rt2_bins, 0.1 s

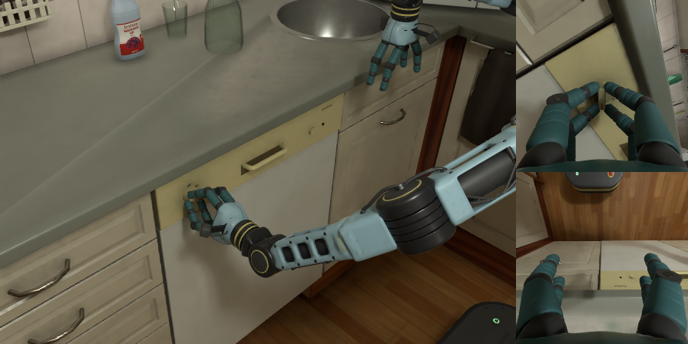R 506 57 961, 0 0 -100, 0 100 0, 112, tips 19 -66 131, 19 66 131, -19 66 131, -19 -66 131. L 616 557 797, 100 0 0, 0 -45 89, 5, tips 19 10 130, 19 -11 131, -19 -10 131, -19 11 131. Camera -98 1067 1524, 58 -55 -60, -69 -73 1

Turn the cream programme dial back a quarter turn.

0 128 128 128 128 128 128 0 128 128 128 128 128 128 128 128 128 128 128 128 128 128 128 163 128 129 255 128 128 128 128 128 128 128 128 128 128 128 128
